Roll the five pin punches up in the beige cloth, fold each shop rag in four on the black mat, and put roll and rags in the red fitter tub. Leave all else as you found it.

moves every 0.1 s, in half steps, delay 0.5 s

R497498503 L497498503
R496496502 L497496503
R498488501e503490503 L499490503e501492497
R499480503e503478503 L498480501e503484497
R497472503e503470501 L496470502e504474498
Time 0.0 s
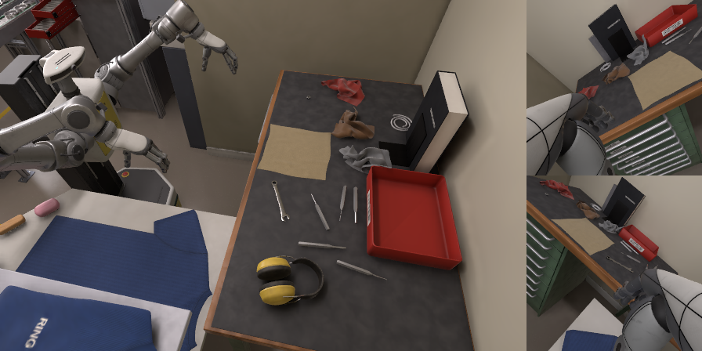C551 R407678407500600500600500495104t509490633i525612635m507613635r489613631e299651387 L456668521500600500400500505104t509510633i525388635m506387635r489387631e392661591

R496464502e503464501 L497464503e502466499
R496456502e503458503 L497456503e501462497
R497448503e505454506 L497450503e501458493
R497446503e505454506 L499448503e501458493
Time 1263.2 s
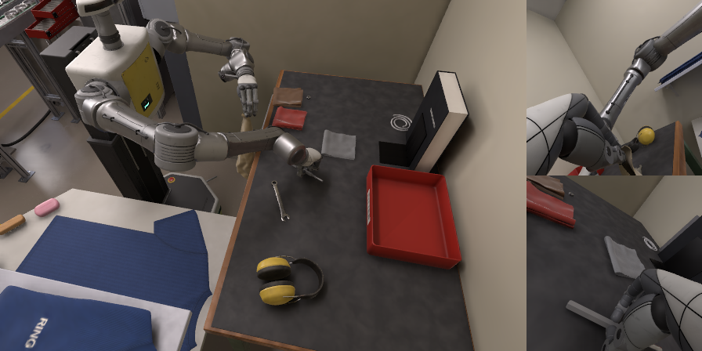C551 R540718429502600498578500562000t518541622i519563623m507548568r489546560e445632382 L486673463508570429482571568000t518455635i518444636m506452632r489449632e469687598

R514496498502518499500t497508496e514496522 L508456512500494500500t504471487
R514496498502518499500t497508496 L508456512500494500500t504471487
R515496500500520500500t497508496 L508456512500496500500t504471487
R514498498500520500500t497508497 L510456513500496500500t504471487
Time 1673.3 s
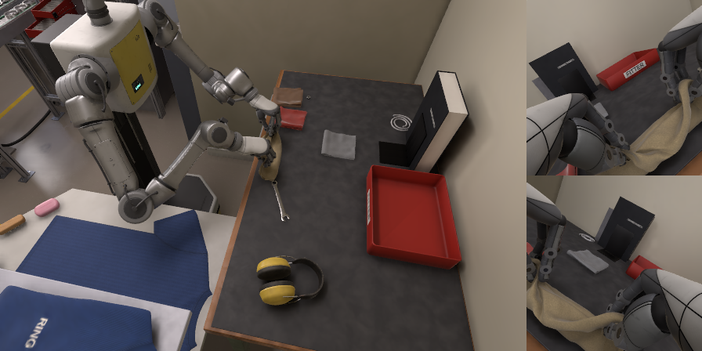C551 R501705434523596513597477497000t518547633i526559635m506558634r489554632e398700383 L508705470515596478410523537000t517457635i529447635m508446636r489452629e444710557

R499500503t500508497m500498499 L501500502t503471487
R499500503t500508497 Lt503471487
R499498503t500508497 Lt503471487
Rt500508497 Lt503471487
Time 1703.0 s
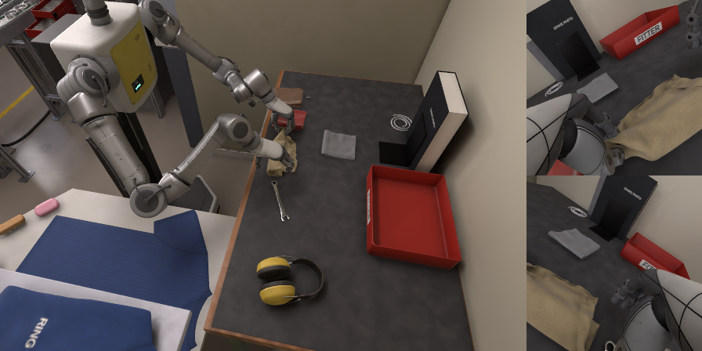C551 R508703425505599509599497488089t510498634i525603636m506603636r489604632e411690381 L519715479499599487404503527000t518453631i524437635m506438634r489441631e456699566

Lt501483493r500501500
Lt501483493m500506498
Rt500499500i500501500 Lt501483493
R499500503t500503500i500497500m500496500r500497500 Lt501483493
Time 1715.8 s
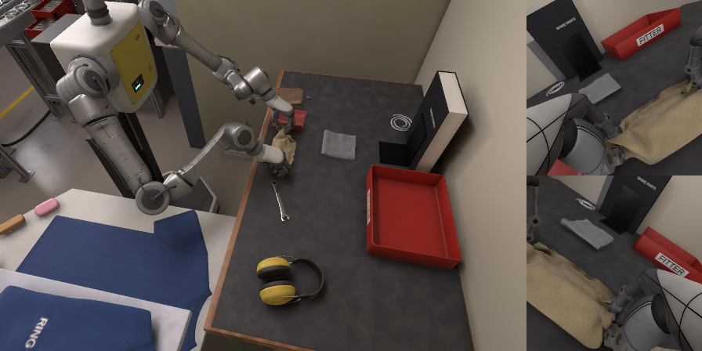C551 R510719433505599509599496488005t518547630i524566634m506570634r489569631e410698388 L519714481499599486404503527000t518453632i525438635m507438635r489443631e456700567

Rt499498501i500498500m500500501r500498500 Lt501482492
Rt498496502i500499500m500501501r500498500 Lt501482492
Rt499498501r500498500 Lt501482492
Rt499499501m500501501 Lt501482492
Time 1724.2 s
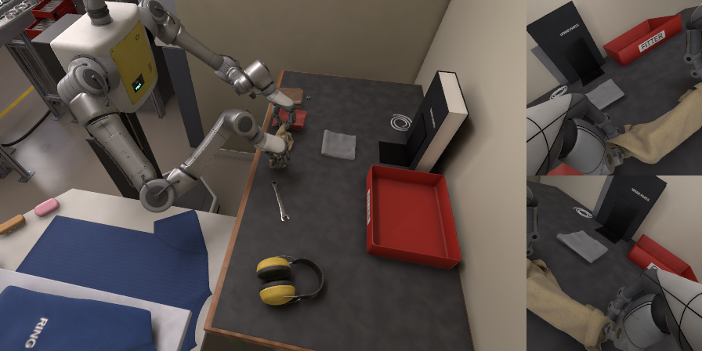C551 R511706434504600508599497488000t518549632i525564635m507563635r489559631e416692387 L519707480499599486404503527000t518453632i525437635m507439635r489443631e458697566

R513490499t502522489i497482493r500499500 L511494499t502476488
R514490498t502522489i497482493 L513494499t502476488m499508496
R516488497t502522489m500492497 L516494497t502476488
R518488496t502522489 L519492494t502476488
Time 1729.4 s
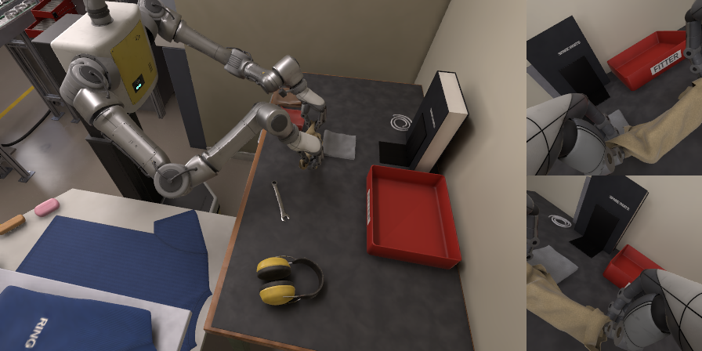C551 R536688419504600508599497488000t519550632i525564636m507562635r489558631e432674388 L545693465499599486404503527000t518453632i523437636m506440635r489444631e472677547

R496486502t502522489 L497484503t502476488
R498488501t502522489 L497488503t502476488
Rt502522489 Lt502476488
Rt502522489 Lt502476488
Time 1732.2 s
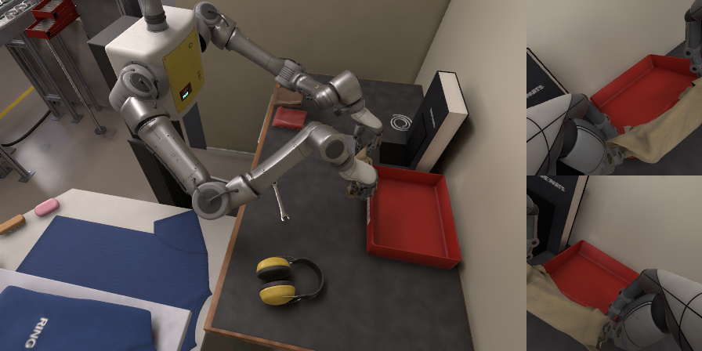C551 R572684381505600507596497473000t519550632i525564636m507562635r489558631e466672366 L588688426497599486409503542000t518453632i523437636m506440635r489444631e530674517

R495494504t502522489 Lt502476488
Rt502522489 Lt502476488
Rt502522489 Lt502476488
Rt502522489 Lt502476488
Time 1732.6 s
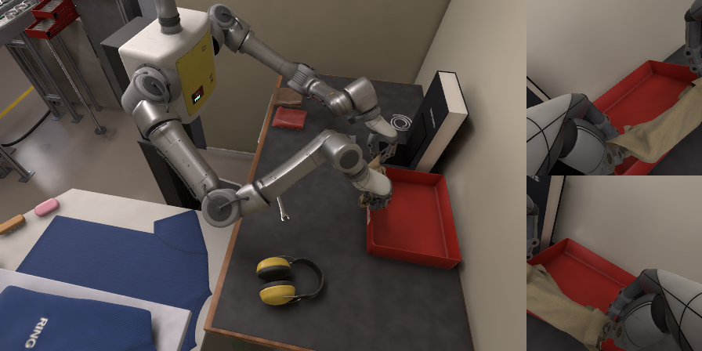C551 R578684374505600507595497470000t519550632i525564636m507562635r489558631e471672362 L595688418497599486410503544000t518453632i523437636m506440635r489444631e539675512

Rt502522489 Lt502476488
Rt502522489 Lt502476488
Rt502522489 Lt502476488
Rt502522489 Lt502476488
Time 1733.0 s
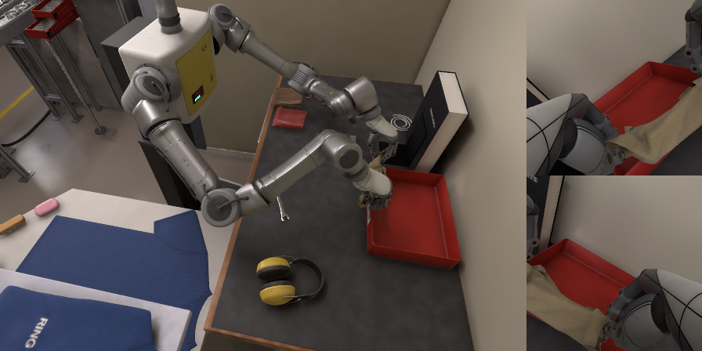C551 R577684375506600507595497470000t519550632i525564636m507562635r489558631e471672362 L594688419497599486410503544000t518453632i523437636m506440635r489444631e539674512

Rt502522489 L497496503t502476488
Rt502522489 Lt502476488
R499498503t502522489 Lt502476488
R501496502t502522489 L499496503t502476488
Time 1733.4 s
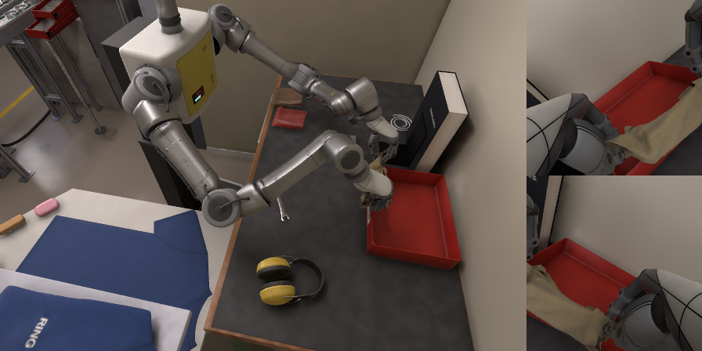C551 R578684375505600507595497470000t519550632i525564636m507562635r489558631e471672362 L595688418497599486410503544000t518453632i523437636m506440635r489444631e539674512

R504496498t502522489 L500496500t502476488
R506494495500498500500t502522489 L503494497500498500500t502476488
R510496493499496498500t502522489 L505494496499496498500t502476488
R513496490t502522489 L506496495499496498500t502476488
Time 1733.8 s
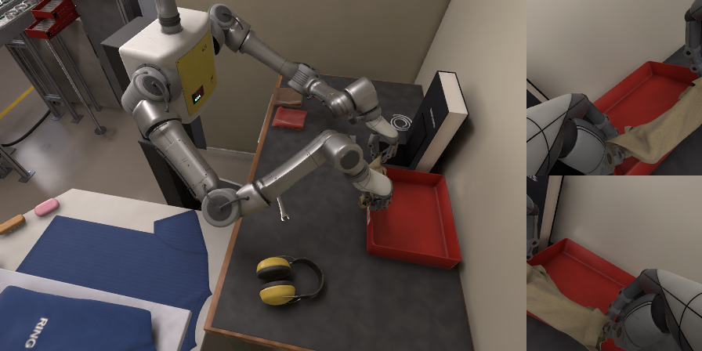C551 R578684375505600507595497470000t519550632i525564636m507562635r489558631e471672363 L595688418497599486410503544000t518453632i523437636m506440635r489444631e539675512

R515496489499496498500t502522489 L507496492499496498500t502476488
R518494487499496498500t502522489 L510496489499496498500t502476488
R522494486499496498500t502522489 L510496489499494498500t502476488
R521496484499494498500t502522489 L510496489499494498500t502476488
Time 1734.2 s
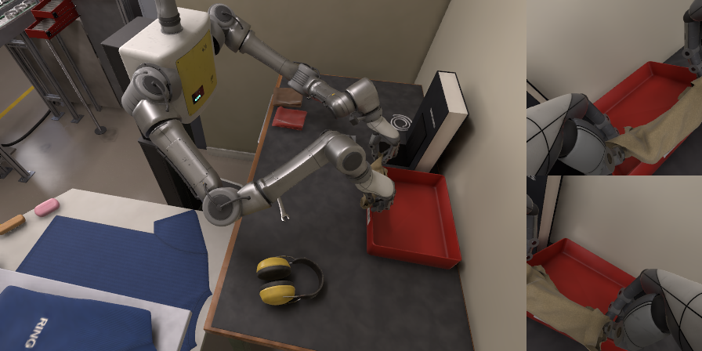C551 R580684373506600507596497472000t519550632i525564636m507562635r489558631e472671363 L596688417497599486410503543000t518453632i523437636m506440635r489444631e539674510

R519496485499494498500t502522489 L510496489499494498500t502476488
R518494485501496497500t502522489 L509494491499494498500t502476488
R517494488501496497500t502522489 L507494492499494498500t502476488
R517494488498494496500t502522489 L507496492499494498500t502476488
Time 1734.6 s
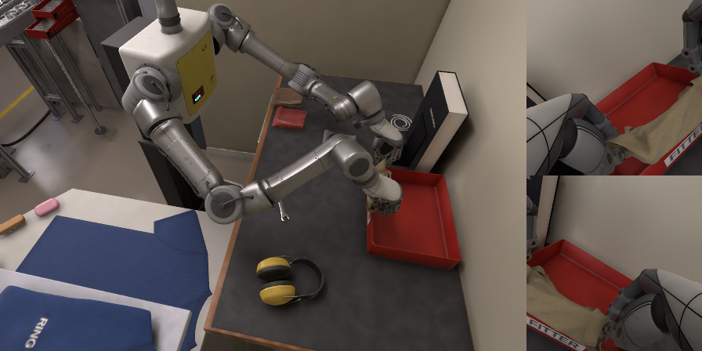C551 R584684370506600507597496475000t519550632i525564636m507562635r489558631e474668364 L598688414499599486408504539000t518453632i523437636m506440635r489444631e539672507

R515496489499494498500t502522489 L507496492499494498500t502476488
R513498490499496498500t502522489 L507496492501494497500t502476488
R514496492499496498500t502522489 L506496495501494497500t502476488
R512496492499496498500t502522489 L505496498499496498500t502476488
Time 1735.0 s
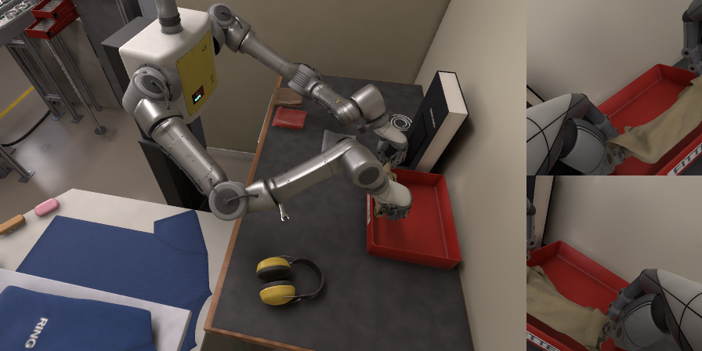C551 R589684366507599508598495479000t519550632i525564636m507562635r489558631e477665364 L601688411500599486407505535000t518453632i523437636m506440635r489444631e538670503

R509496496499496498500t502522489 L505496498499496498500t502476488
R507496497499496498500t502522489 L504496498499496498500t502476488
R505496498499496498500t502522489 L501494497499496498500t502476488
R504496498t502522489 L500494500499496498500t502476488
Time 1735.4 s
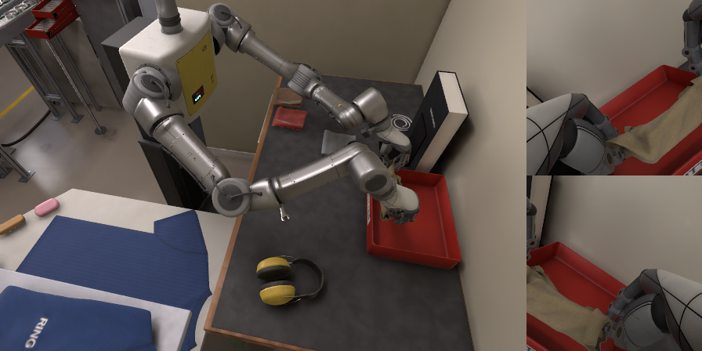C551 R593685363507599508598494483000t519550632i525564636m507562635r489558631e480663366 L603689409502599487405506531000t518453632i523437636m506440635r489444631e538668499

R502496499499498498500t502522489 L501496502t502476488
R501498502499498498500t502522489 L500498504500498500500t502476488
R499500503t502522489 L500500504500498500500t502476488
R497504503500498500500t502522489 L499502503t502476488
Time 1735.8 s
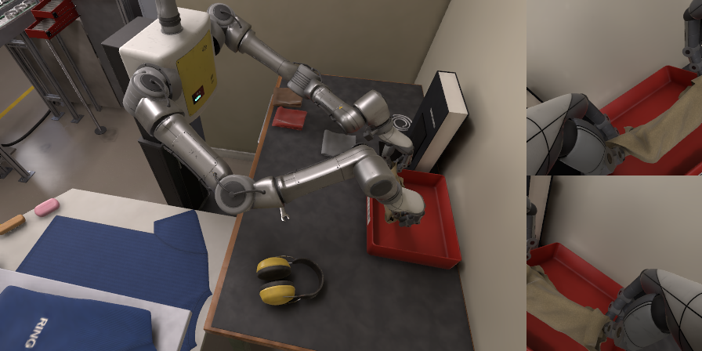C551 R595685361508599508599494486000t519550632i525564636m507562635r489558631e481661366 L604689408503599487404507528000t518453632i523437636m506440635r489444631e537666497

R497506503t502522489 L499506503t502476488
R499510503t502522489 L498510505t502476488
R499512503t502522489 L498512505t502476488
R497514503t502522489 L499514503t502476488
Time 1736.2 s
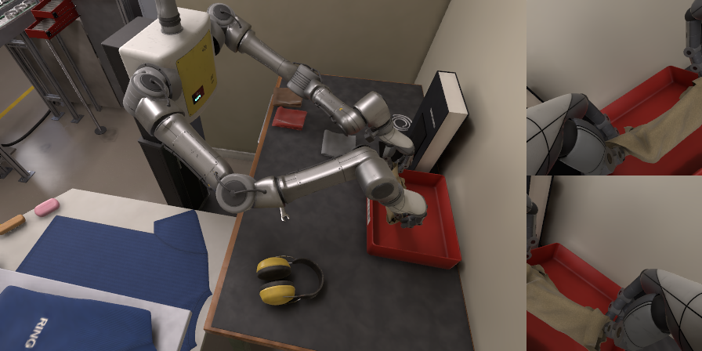C551 R596685361508599508599493487000t519550632i525564636m507562635r489558631e482661367 L605689407503599487404507527000t518453632i523437636m506440635r489444631e537666496

R497516503t502522489 L499516503t502476488
R497520503t502522489 L497518503t502476488
R497522503t502522489 L497520503t502476488
R497524503t502522489 L498522505t502476488
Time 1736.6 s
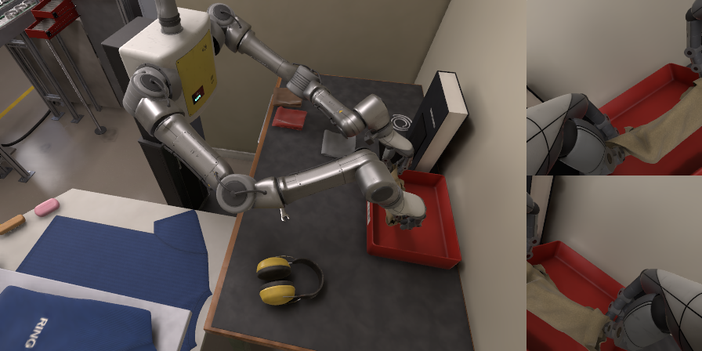C551 R596689361508599508599493488000t519550632i525564636m507562635r489558631e482662367 L605692407503599487404507527000t518453632i523437636m506440635r489444631e536667497

R499524503t502522489 L498522505t502476488
R499522503500502500500t502522489 L497520503t502476488
R497518503t502522489 L497516503t502476488
R497512503t502522489 L498512505t502476488
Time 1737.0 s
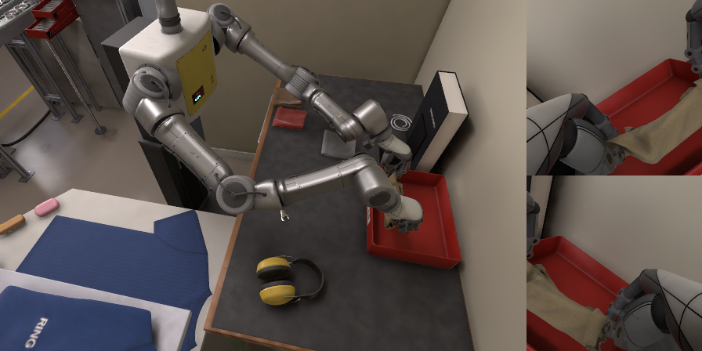C551 R596694361508599508599493488000t519550632i525564636m507562635r489558631e481665368 L606697407503599487404507527000t518453632i523437636m506440635r489444631e535669496

R497510503t502522489 L498510505t502476488
R497506503t502522489 L498506505t502476488
R497504503t502522489 L497502503t502476488
Rt502522489 L497498503t502476488
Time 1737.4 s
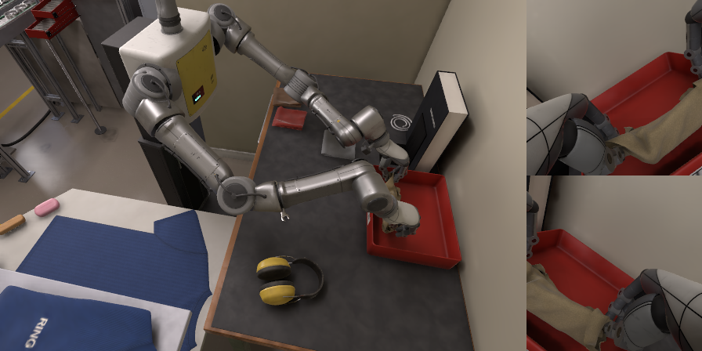C551 R597700361508599508599493487000t519550632i525564636m507562635r489558631e481667369 L606702407503599487404507527000t518453632i523437636m506440635r489444631e534672497

Rt502522489 Lt502476488
Rt502522489 Lt502476488
Rt502522489 Lt502476488
Rt502522489 Lt502476488
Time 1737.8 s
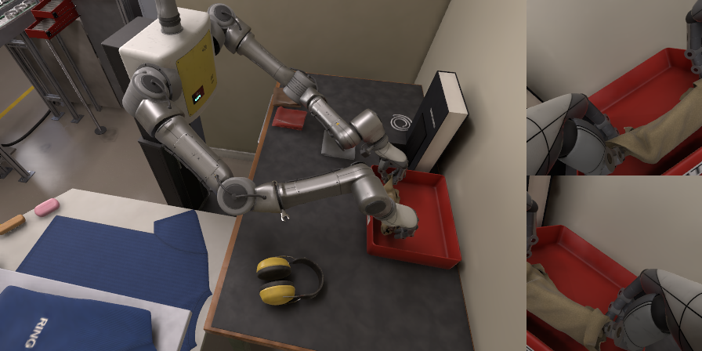C551 R597702361508599508599493487000t519550632i525564636m507562635r489558631e481668370 L606705407503599487404507527000t518453632i523437636m506440635r489444631e534673497

R496496502t502522489 L497496503t502476488
R496498502t502522489 L497498503t502476488
R497502503t502522489 L497500503t502476488
R497506503t502522489 L498504505t502476488
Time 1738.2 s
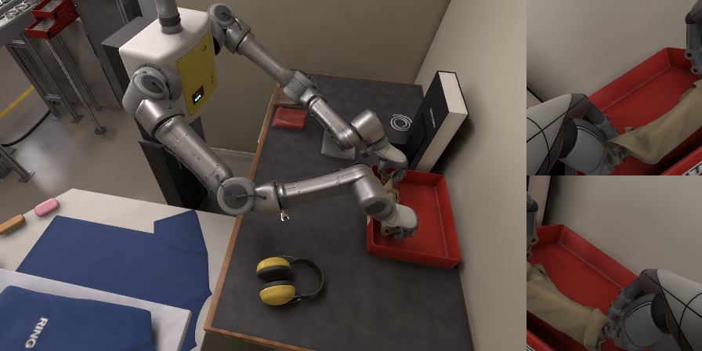C551 R597702361508599508599493487000t519550632i525564636m507562635r489558631e481668370 L606705407503599487404507527000t518453632i523437636m506440635r489444631e534673497

R497506503t502522489 L500506504t502476488
R500506504t502522489 L499506503t502476488
R502506504t502522489 L499504503t502476488
R501504502t502522489 L500504504t502476488
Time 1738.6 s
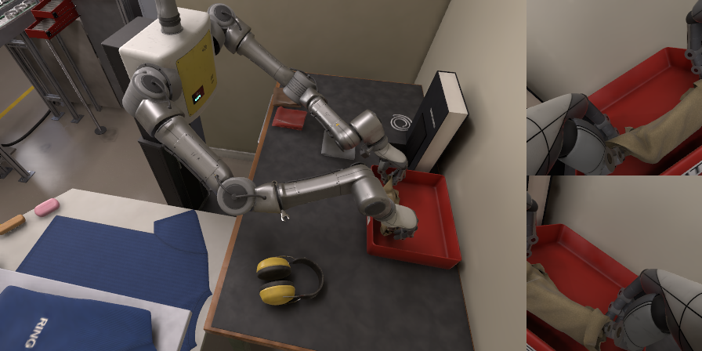C551 R597703361508599508599493487000t519550632i525564636m507562635r489558631e481668370 L606705407503599487404507527000t518453632i523437636m506440635r489444631e533673497

R499504503t502522489 L502504504t502476488
R499504503t502522489 L501502502t502476488
R501504502t502522489 L501502502t502476488
R505502502t502522489 L503502503t502476488
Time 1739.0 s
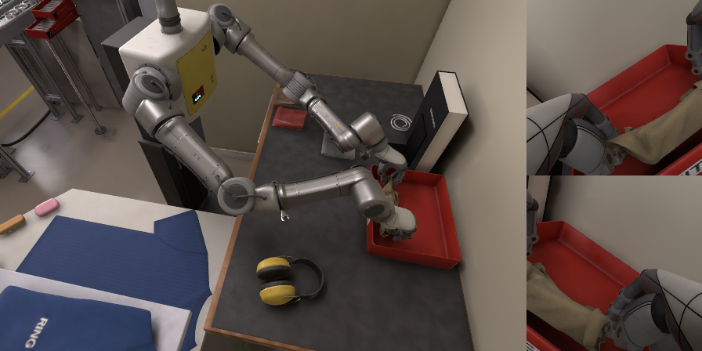C551 R597706361508599508599493487000t519550632i525564636m507562635r489558631e481669371 L606708407503599487404507527000t518453632i523437636m506440635r489444631e533674496

R505500502t502522489 L505500502t502476488
R505500502t502522489 L507500501t502476488
R507500501t502522489 L508500503t502476488
R509500500t502522489 L510500502t502476488
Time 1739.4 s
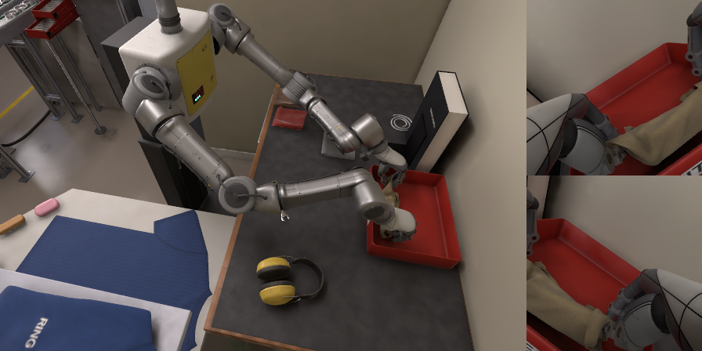C551 R598707360508599508599493487000t519550632i525564636m507562635r489558631e482669372 L607709407503599487404507527000t518453632i523437636m506440635r489444631e533673496

R510498502t502522489 L510500502t502476488
R510500502t502522489 L510498502t502476488
R507500501t502522489 L510498502t502476488
R505500502t502522489 L507500501t502476488
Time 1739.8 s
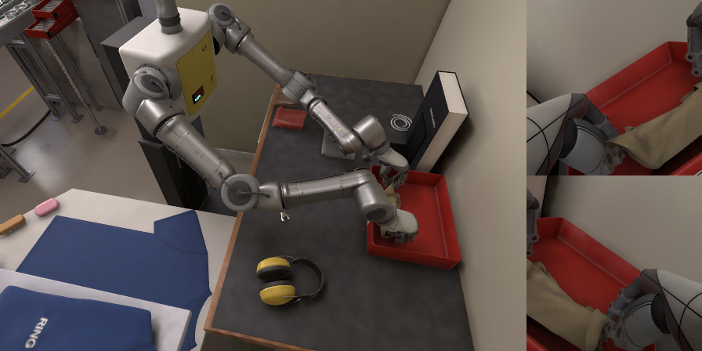C551 R600708360508599508599493487000t519550632i525564636m507562635r489558631e484668373 L609710406503599487404507527000t518453632i523437636m506440635r489444631e533672494

R505500502t502522489 L505502502t502476488
R507502501t502522489 L506502504t502476488
R507502501t502522489 L507500501t502476488
R505502502t502522489 L507500501t502476488
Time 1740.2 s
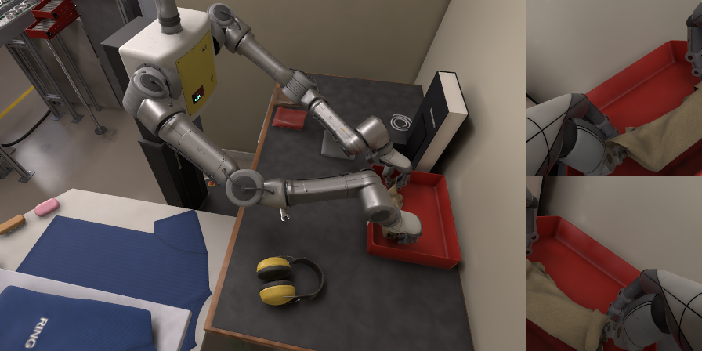C551 R602709359508599508599494487000t519550632i525564636m507562635r489558631e487666376 L612710406503599487404507527000t518453632i523437636m506440635r489444631e533670492

R506502504t502522489 L505500502t502476488
R503502503t502522489 L506502504t502476488
R503502503t502522489 L506502504t502476488
R503502503t502522489 L503502503t502476488
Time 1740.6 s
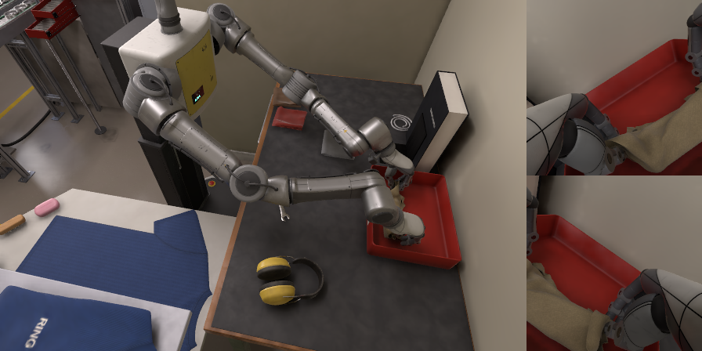C551 R605710359508599508599493487000t519550632i525564636m507562635r489558631e489664378 L614712406503599487404507527000t518453632i523437636m506440635r489444631e532668490

R502504504t502522489 L503502503t502476488
R502504504t502522489 L503504503t502476488
R502504504t502522489 L502504504t502476488
R498502505t502522489 L500502504t502476488
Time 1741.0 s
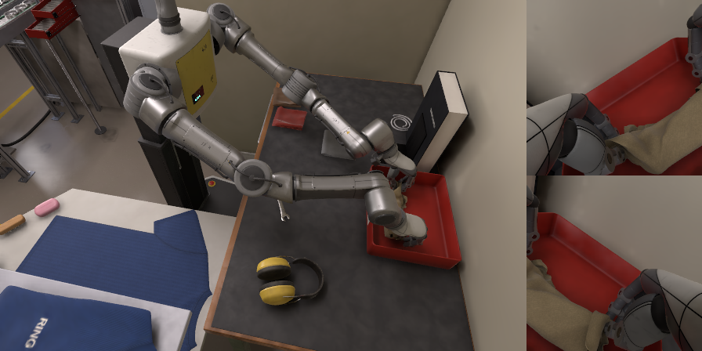C551 R607712358508599508599493487000t519550632i525564636m507562635r489558631e492661381 L616713405503599487404507527000t518453632i523437636m506440635r489444631e532666488

R496500506t502522489 L498500505t502476488
Rt502522489 Lt502476488
Rt502522489 L496498506t502476488
Rt502522489 Lt502476488
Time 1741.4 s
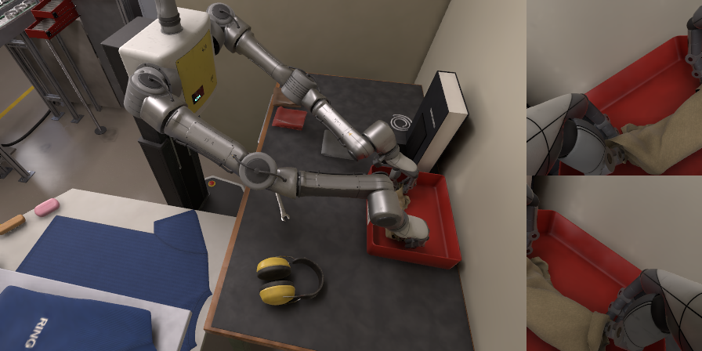C551 R608713358508599508599493487000t519550632i525564636m507562635r489558631e496658385 L617714405503599487404507527000t518453632i523437636m506440635r489444631e531664485

Rt502522489 Lt502476488
Rt502522489 Lt502476488
Rt502522489 Lt502476488
Rt502522489 Lt502476488
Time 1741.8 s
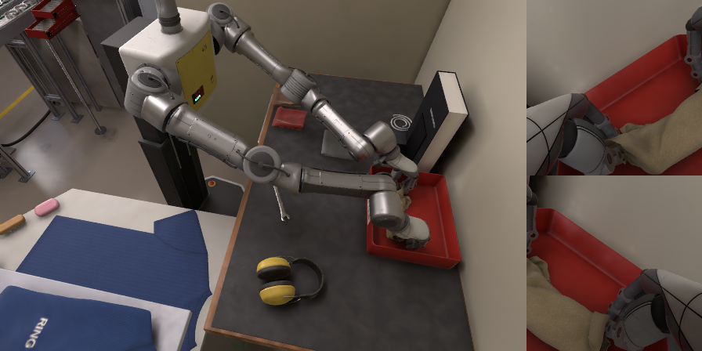C551 R609714358508599508599493487000t519550632i525564636m507562635r489558631e498656387 L618715405503599487404507527000t518453632i523437636m506440635r489444631e531664485

Rt502522489 L493496508t502476488
Rt502522489 L491496509t502476488
Rt502522489 Lt502476488
Rt502522489 Lt502476488
Rt502522489 Lt502476488
Rt502522489 Lt502476488
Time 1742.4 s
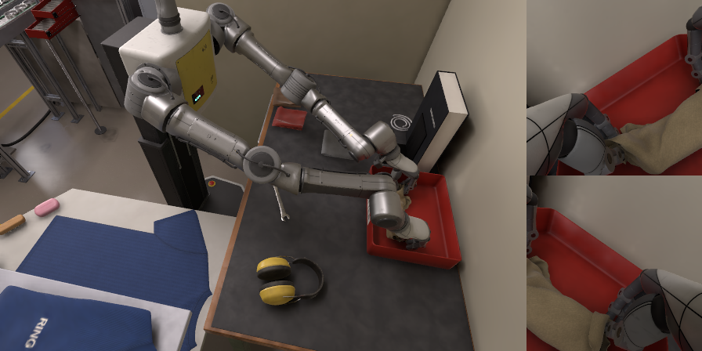C551 R609714358508599508599493487000t519550632i525564636m507562635r489558631e497657387 L617714405503599487404507527000t518453632i523437636m506440635r489444631e531664485

Rt502522489 L495496504t502476488
R492496506499500498500t502519490i498484493m499494497r500501500 Lt502479490i499517493m500506497r500499500
R492496506498500496500t499505497i499493497m500500499r500506500 L495498504499500498500t500494497i501506497m500498499r500492501
Rt497486501i500505499m500508500r500508500 L495498504498500496500t497513501i501493499m500488500r500482501
R491496504500500496500t496478503i500510500m500511501r500513500 L496498506498500496500t496521502i501487500m500487500r500485500
R494496505500500496500t496476503i500511501m500511501 L496498506498500496500t496524502i501485501m500486501r500492499
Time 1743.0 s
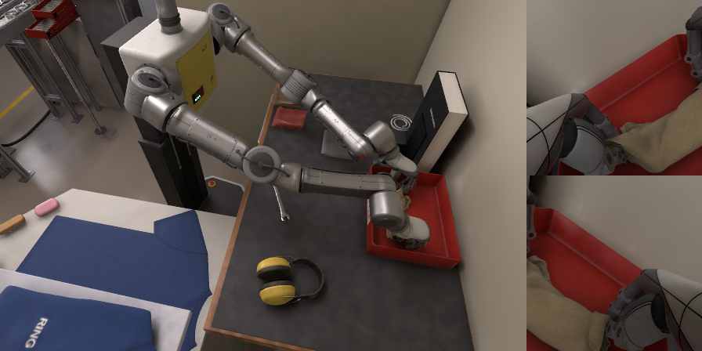C551 R609714358508599508599493487000t519550632i525564636m507562635r489558631e497657387 L617714405503599487404507527000t518453632i523437636m506440635r489444631e531665486

R494498505500500496500t498487502i500507501m500506501r500508500 L495498504498500496500t498513501i501491501m500493501r500494499
R494496507500500496500t499496500i500502500m500502500 L495496504498500496500i500498500
R494496505498500496500t500501500 L495496504498500496500t500499500m500501500
R494496505498500496500m500499500 L495498504498500496500m500501500
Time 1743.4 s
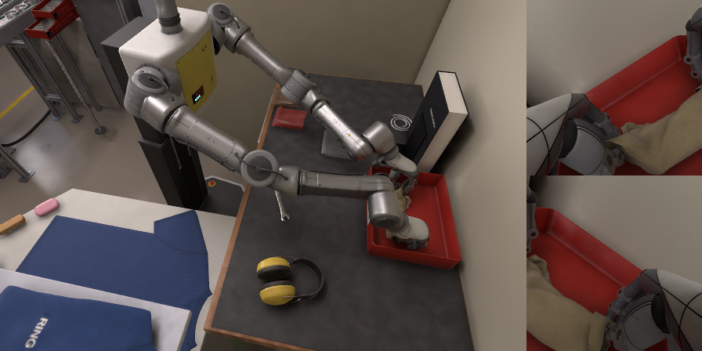C551 R609714358510599507599491487012t517540633i525567634m506569635r489566631e495659385 L617714405505599486404509526014t517462633i524432635m506430634r489430632e531666487

R494496505500500496500 L496498506498498496500
R494496505500500496500 L498498505498498496500
R495496502498502496500 L498498505498500496500
L498496505
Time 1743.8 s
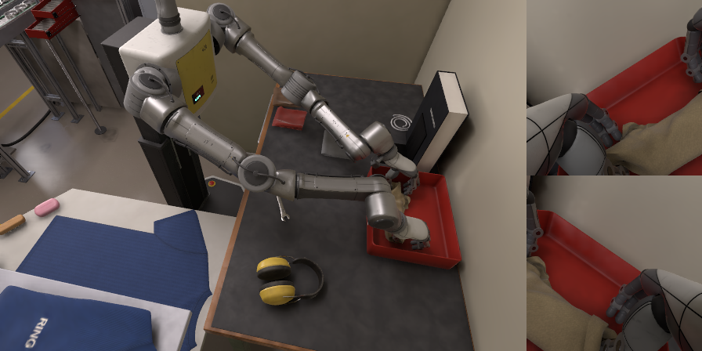C551 R609714358513599507598488487031t515527634i525574635m506574635r489574631e494662383 L617714405508599485404512526035t514475634i525424635m506424635r489424631e531668488

R495494504499500498500 L496492506499500498500
R495490504 L496488506
R493486503 L496486506
R493482503 L498482505
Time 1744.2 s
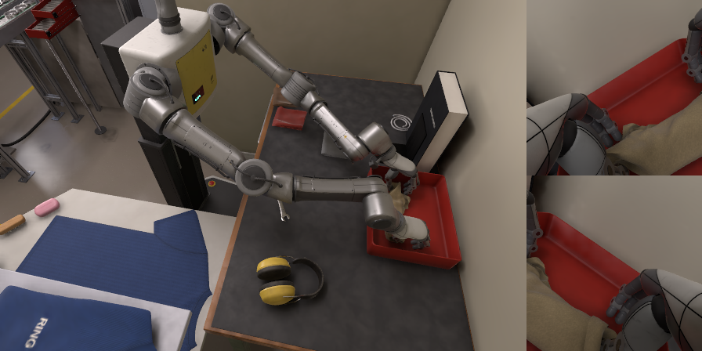C551 R609714358516599507598485486030t515528634i525574635m506573635r489574631e492664382 L618715405511598484404515525034t515474634i525424635m506424635r489424631e531669490

R495480502 L498478505e508484498
R496476502 L496476506
R495476504 L496476506
R495476504 L498476505
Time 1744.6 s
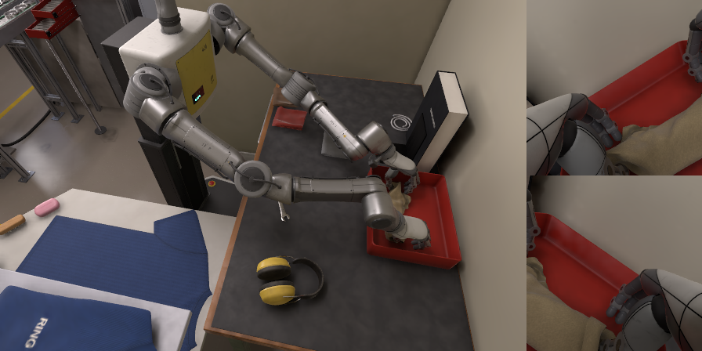C551 R609712357517598506598484486030t515528634i525574635m506573635r489574631e491664381 L618713405512598484405516525034t515474634i525424635m506424635r489424631e532670491

R495476502 L497476503
R495474502501500502500 L497476503501500502500
R495476504 L496476502
R496476506501500502500 L495476502501500502500
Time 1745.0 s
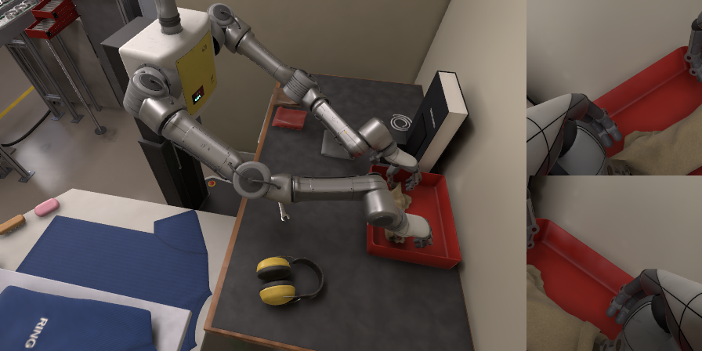C551 R609708357517598506598484486030t515528634i525574635m506573635r489574631e491664380 L618709406512598484405516525034t515474634i525424635m506424635r489424631e534668493

R496474506501500502500 L495476504501500502500
R494474505 L497474503501502502500
R493476503499498503500 L497476503500502504500
R495476502500498504500 L495476504
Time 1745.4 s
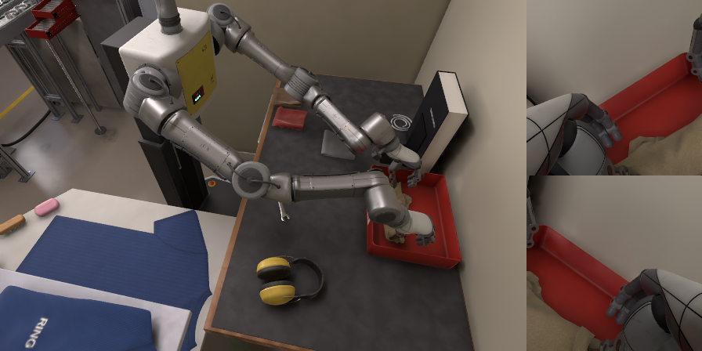C551 R609704357516599507598485486030t515528634i525574635m506573635r489574631e491662378 L618704406511598484404515525034t515474634i525424635m506424635r489424631e535666493

R495474504 L496476506501500502500
R494476507501500502500 L498478505501500502500
R494478505 L497480503501500502500
R495482504501500502500 L495482504501500502500
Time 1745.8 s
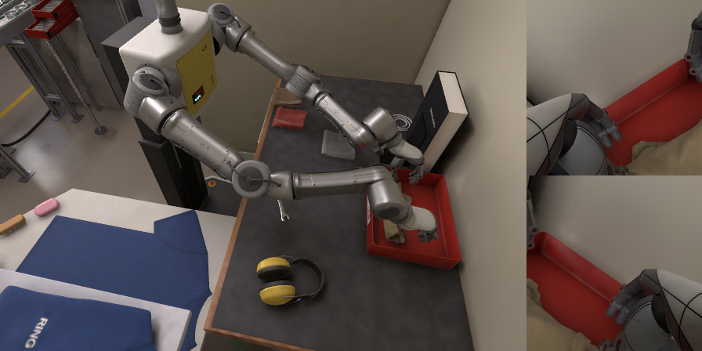C551 R609699357514599507598487487030t515528634i525574635m506573635r489574631e491660378 L618699406509598485404513526034t515474634i525424635m506424635r489424631e536664492

R495486504 L495486504
R495490504 L497492503
hold
L497496503
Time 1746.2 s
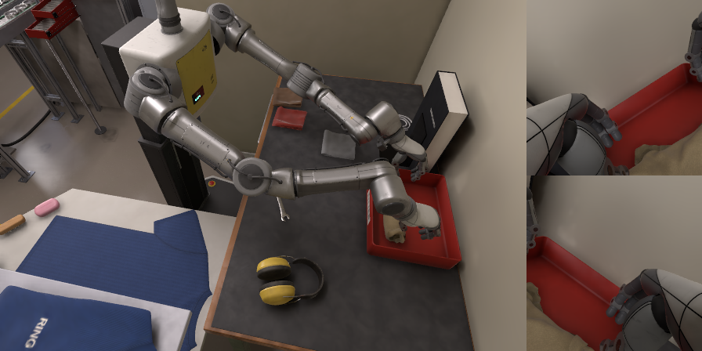C551 R608695357513599507598488487030t515528634i525574635m506573635r489574631e492657377 L617695406507599485404511526034t515474634i525424635m506424635r489424631e536662492

hold
hold
hold
hold
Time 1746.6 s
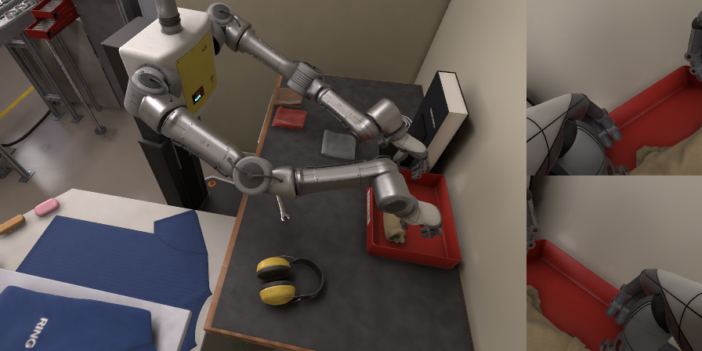C551 R608693357512599508599489487030t515528634i525574635m506573635r489574631e492656377 L617693406507599485404511526034t515474634i525424635m506424635r489424631e537661492

R494496507 L499498503
R493496508
hold
L497498503
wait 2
B494499503
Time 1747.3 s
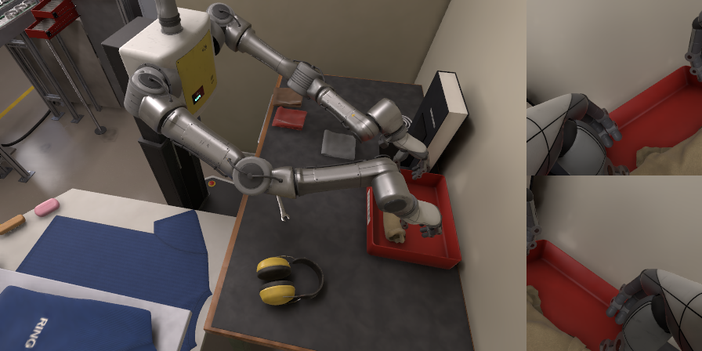C551 R608693358512599508599489487030t515528634i525574635m506573635r489574631e492656377 L618693406507599485404511526034t515474634i525424635m506424635r489424631e537661492

B482498508
B469497514
B457495519
B448494523
B442493526
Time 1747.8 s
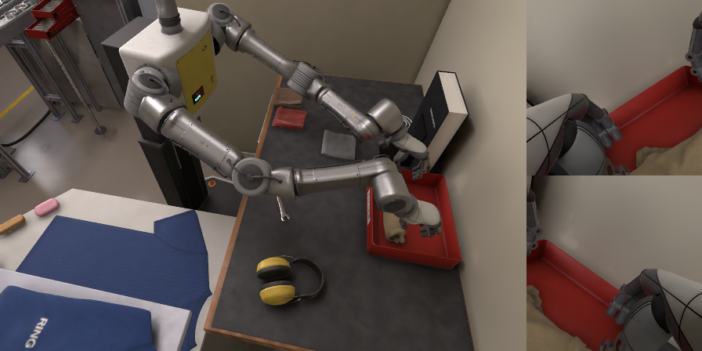C551 R608693358512599508599489487030t515528634i525574635m506573635r489574631e491656377 L617694406507599486404510526034t515474634i525424635m506424635r489424631e536660492

B439493528
R499502503 B440493528
B444493525
B451494522
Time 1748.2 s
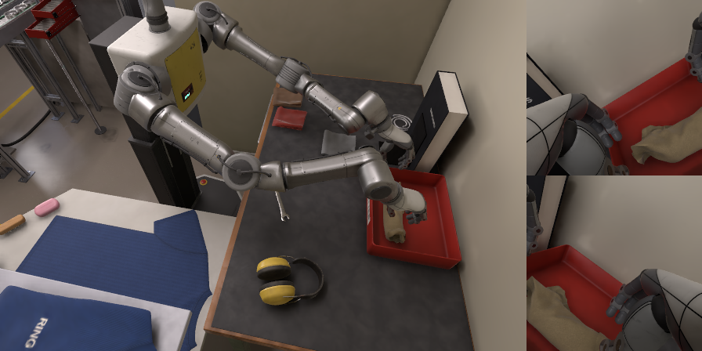C551 R597693374511599508599489493030t515528634i525574635m506573635r489574631e479657385 L604693422508599486403511521034t515474634i525424635m506424635r489424631e519661504

B461496518
B473497512
B487499506
hold
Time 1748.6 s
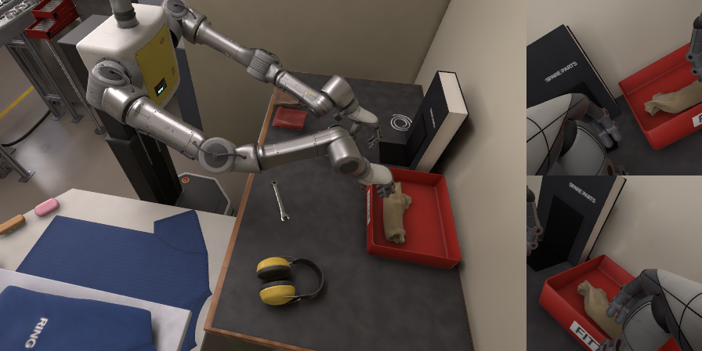C551 R581692395511599509599489501030t515528634i525574635m506573635r489574631e463656397 L584693444509599486401511513034t515474634i525424635m506424635r489424631e492660517

hold
hold
hold
hold
